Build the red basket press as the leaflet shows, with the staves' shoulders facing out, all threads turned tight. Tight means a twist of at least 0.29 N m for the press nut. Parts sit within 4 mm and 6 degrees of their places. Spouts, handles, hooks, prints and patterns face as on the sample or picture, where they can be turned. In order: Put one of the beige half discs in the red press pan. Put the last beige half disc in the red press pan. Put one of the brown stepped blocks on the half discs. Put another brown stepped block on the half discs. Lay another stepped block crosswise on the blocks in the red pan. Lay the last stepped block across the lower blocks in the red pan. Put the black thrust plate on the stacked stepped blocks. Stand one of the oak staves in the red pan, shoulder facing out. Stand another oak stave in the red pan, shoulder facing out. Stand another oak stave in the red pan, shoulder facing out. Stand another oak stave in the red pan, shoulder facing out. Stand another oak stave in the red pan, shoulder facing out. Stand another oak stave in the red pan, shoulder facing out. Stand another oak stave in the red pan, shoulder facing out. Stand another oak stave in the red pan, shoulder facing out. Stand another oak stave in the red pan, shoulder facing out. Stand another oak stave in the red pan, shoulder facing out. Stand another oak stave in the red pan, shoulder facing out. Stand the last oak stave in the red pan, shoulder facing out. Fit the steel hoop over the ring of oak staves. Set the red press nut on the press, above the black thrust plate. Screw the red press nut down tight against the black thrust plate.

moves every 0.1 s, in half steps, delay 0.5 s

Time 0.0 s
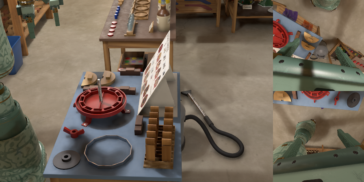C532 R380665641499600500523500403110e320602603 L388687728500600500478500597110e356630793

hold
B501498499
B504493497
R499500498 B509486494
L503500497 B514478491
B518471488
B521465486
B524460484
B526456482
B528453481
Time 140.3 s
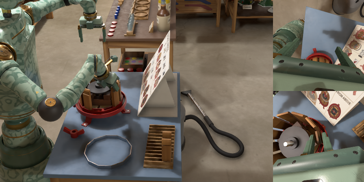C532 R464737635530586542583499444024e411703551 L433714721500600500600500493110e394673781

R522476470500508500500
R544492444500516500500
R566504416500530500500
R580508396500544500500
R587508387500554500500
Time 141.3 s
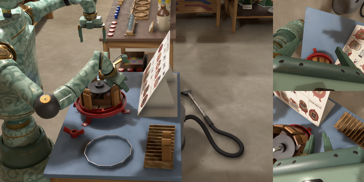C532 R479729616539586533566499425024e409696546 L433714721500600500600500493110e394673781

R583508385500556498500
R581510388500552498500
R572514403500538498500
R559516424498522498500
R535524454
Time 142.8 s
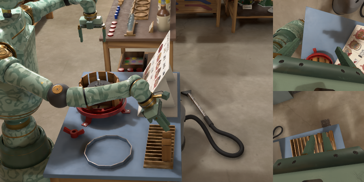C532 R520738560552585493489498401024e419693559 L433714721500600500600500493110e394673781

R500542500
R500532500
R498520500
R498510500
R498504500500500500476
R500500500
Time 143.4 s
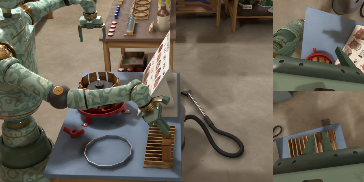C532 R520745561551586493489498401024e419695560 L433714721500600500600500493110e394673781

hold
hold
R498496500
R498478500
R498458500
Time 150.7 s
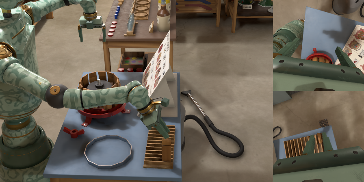C532 R519738549551586493489498401024e418692557 L433714721500600500600500493110e394673781

hold
R498514500
R498530500
R498540500
R498542500
R498534500
R500522500
R500510500
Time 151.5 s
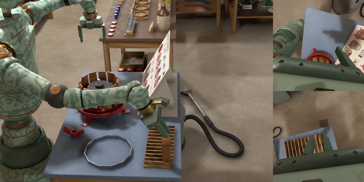C532 R519739550551586493489498401024e418693557 L433714721500600500600500493110e394673781

R500504502500500500476
R498500500
hold
hold
R498494500
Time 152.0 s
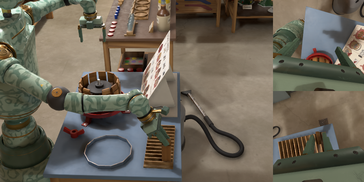C532 R519748550551586493489498401024e418696559 L433714721500600500600500493110e394673781

R498476500
R498456500
R498450502
R493456505e495480481
R473468523
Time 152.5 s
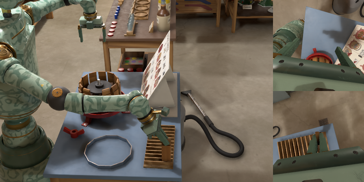C532 R519749550551586493489498401008e418697559 L433714721500600500600500493110e394673781

R444478543500498500500
R417482566
R400482581
R393482588
R393482588500498502500
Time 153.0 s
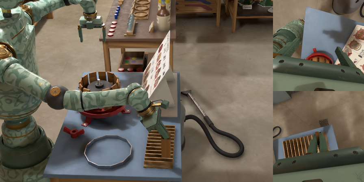C532 R518740550551586493489498401008e418693556 L433714721500600500600500493110e394673781

R393482588500496502500
R393482588
R393482588
R395480588502498500500
R393482590
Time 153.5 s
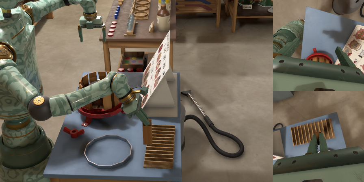C532 R498735567552585492489498401008e404695541 L433714721500600500600500493110e394673781

R393482590500498502500
R397484592
R406486594
R429498601
R453508599
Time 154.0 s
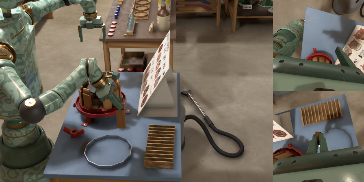C532 R471730589553585494491498400008e399693536 L433714721500600500600500493110e394673781

R478512578
R492508552
R498504525
hold
hold
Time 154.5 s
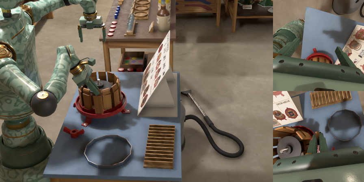C532 R447727613553585494492498400008e410691545 L433714721500600500600500493110e394673781

hold
R500508500
R500518498
R502528498502500500500
R500530500
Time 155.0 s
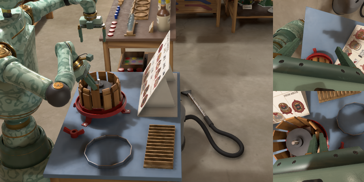C532 R444729625553585494492498400008e418691557 L433714721500600500600500493110e394673781

R500526500
R498520502
hold
R498502500
hold
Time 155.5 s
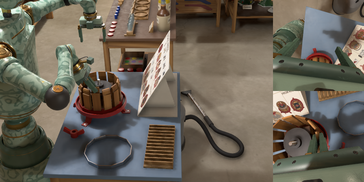C532 R444733625552585494492499400008e417694556 L433714721500600500600500493110e394673781

hold
R498500502500498500516
R498498502
hold
R500492500
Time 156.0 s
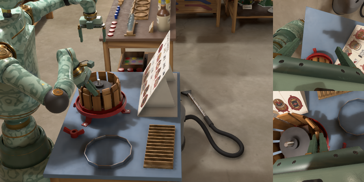C532 R444736625553585495492499400008e416697556 L433714721500600500600500493110e394673781

R500474500
R498458500
R498454498
R497462494500504502500
R497486470501512506500
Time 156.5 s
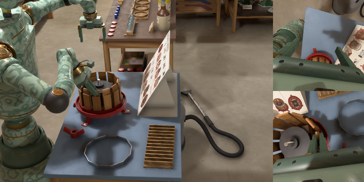C532 R444736625553585495493498400008e416697556 L433714721500600500600500493110e394673781

R494510440502524512500
R487532405506544523500e453498437
R483542381511564533500e440494429
R479546372516576536500e424496421
R480546374520578535500
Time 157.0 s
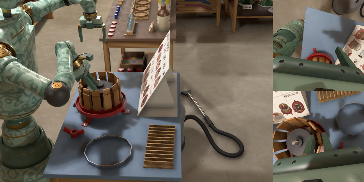C532 R444727624552585494491499400024e418690556 L433714721500600500600500493110e394673781

R480546378525576532500
R483550381528574526500
R488560388525558518500
R492572398518540511500
R495580416509520505500
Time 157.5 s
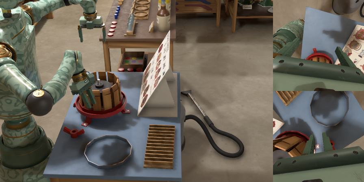C532 R440737597524596484444500417024e405688540 L433714721500600500600500493110e394673781

R495582434
R497564458
R498542476
R499518492
hold
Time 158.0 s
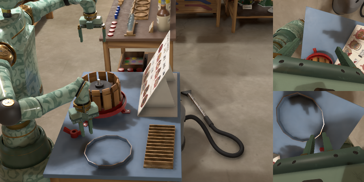C532 R437753568500600499410499456024e382687525 L433714721500600500600500493110e394673781

hold
R500500500
R500502500
R496514499
R492530499
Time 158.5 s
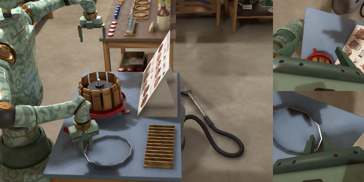C532 R436765560500600499410499456024e377689523 L433714721500600500600500493110e394673781

R494542499
R496544499
R498534500
R498522500
R500510500
R500504500500500500476
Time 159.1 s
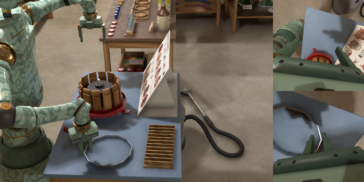C532 R435768560500600499410499456024e377690524 L433714721500600500600500493110e394673781

hold
hold
hold
L499500496500500500460
L507504479500500500460
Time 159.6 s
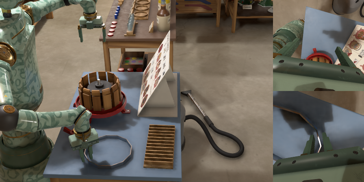C532 R435776560500600499410499456024e378693525 L433714721500600500600500493110e394673781

R500494500 L515512457500500500460
R500474500 L526522423500500500460
R500448500 L534530397500500498460
R501408508 L538532382498500498470
R501378516 L537534381
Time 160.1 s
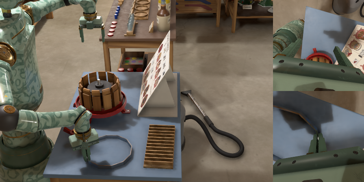C532 R435776560499600499410499456003e379693525 L433714720500600500600500493083e394673781

R500362524 L535532391
R501362528 L531528406500502498500
R503368542 L522520434
R506378562502494498500 L512512460
R510398588502468498500 L506506485
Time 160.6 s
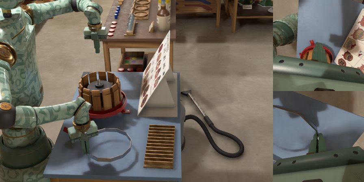C532 R435763560499600498410498456003e377689523 L441721697500600500600500493000e410677765

R514420609502438498500
R516446623502414498500
R517464631504404497500 L498500500
R517476633504400497500
R515486631504408499500
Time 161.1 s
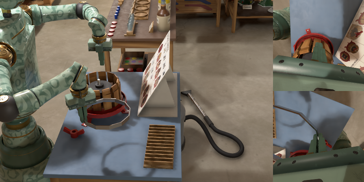C532 R436730571500600498412499453003e381682524 L447726678500600500600500492000e421681746

R513510619504438499500
R512534599504474499500
R509540565504494499500
R504530538e513536528
R501516516
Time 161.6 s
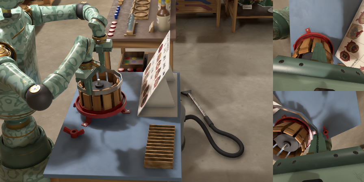C532 R441720604500600500473500404003e406682539 L448727678500600500600500492000e421681746

hold
hold
hold
R498496500504500499500
R498496502 L498500498
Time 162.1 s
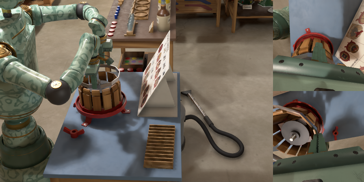C532 R443727623499600500493500400003e419688556 L448727678500600500600500492000e421681746

R500498512 L497500482
R502498522 L497500468
R501498518 L498500474
R496500513502500500516 L495500483
R494500515 L494498485498502500500
R497502509 L497502492
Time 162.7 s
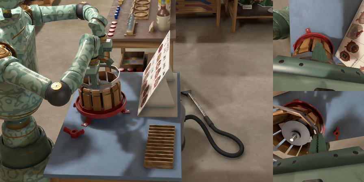C532 R443727623500600501493501400003e419690556 L447727678500600500600500492000e421681746

R497506507502500500500 L497506494
R495512507498500500500 L497512492
R495520507 L497520494
R497526507 L497526494
R497530507 L497530492
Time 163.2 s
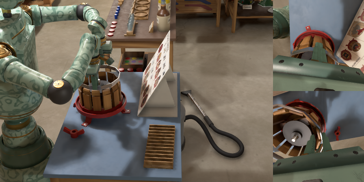C532 R444728625500600500493500400021e420690559 L447728675500600501600500492000e422681742

R499528506 L497528492
R497520507 L497520492
R497512509 L497514494
R497504509
R497502507
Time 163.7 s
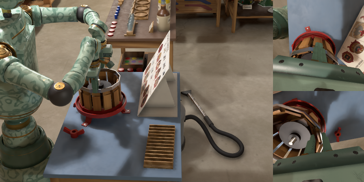C532 R443733625500600498493498400021e420692559 L447733675500600501600500493000e422684742

hold
hold
R498502500 L498502500
R497500496e493510495 L499500506
R497498494502502500500 L499498506
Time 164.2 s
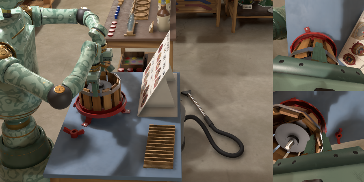C532 R443737625500600498493498400021e419696560 L447737675500600500600500492000e421687742

R497492496 L501490504
R498472498 L499478504
R496454499500496500500 L498462511
R486444490500484500500 L489444534
R476446479500468500500 L479434560
R467460471500438500500e485490472 L472440590
R462480468498412500537 L467454609500500502540
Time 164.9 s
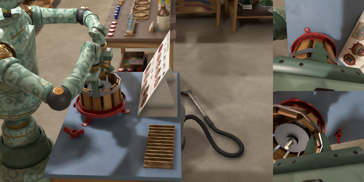C532 R443737624500600499492499400019e418696559 L447737676500600500600500492000e421687743

R465510469498398500500e477516473 L464462617500500502540
R471532472498394500500 L462466618500500502540
R474544474498392500500e470542478 L463470609502500502540
R474546476498392500500 L469474596502500500540
R474546476498392500500 L479480570502500500540
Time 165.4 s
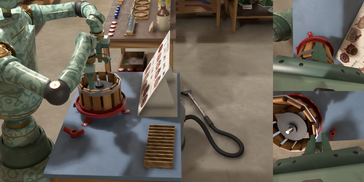C532 R440725622500600499509499400019e418688554 L444725684501600500600499492000e417679754

R474546476498392500500e465548483 L487488543500500502530
R476546476498394500500e463540482 L493494519
R476546476498394500500e459540484
R474546476498392500500
R472546476498392500500e451544486
